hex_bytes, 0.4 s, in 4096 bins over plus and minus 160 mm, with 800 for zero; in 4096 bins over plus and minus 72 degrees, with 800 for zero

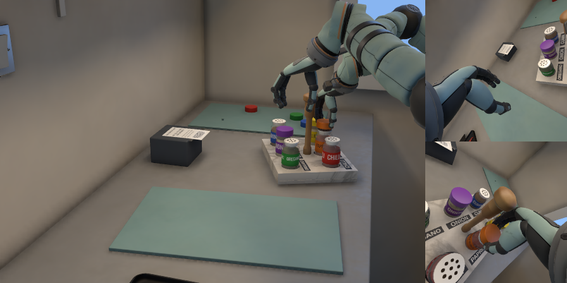R 295 407 1252, 1 100 0, -34 1 94, 39, tips 12 14 104, 20 65 105, 6 66 106. L 173 291 1013, -1 100 1, 85 1 -53, 47, tips 13 -10 104, 20 -69 105, 6 -69 106. Base. Camera 530, 0 35 94, 100 1 0

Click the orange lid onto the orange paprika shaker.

7FF83282E8F98057FFB3F80C8017FF8008008008008008007FF8027FF8008008006AE800800800800800800800800800800800800
